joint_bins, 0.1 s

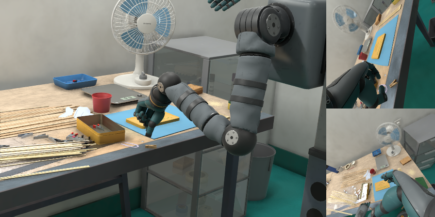R joints 84 47 -38 122 -94 93 -59, 406 -60 428, 6 84 -55, 84 -33 -42, 96, tips 15 -12 123, 21 106 124, 4 106 125, -13 107 122, -28 104 102. L joints -14 16 12 125 32 -71 -45, 380 240 39, 23 23 -95, -78 63 -4, 10, tips 18 -29 106, 18 -65 108, 6 -44 74, -10 -40 66, -21 -39 59. Torso joints 720. Camera -729 1229 584, 69 -66 -30, -67 -74 6

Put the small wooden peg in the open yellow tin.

128 128 128 128 128 128 128 255 128 128 128 128 128 128 128 128 128 128 128 128 128 128 128 126 127 126 123 127 131 127 25 128 128 128 128 128 128 128 128 128 128 128 128 128 128 128 128
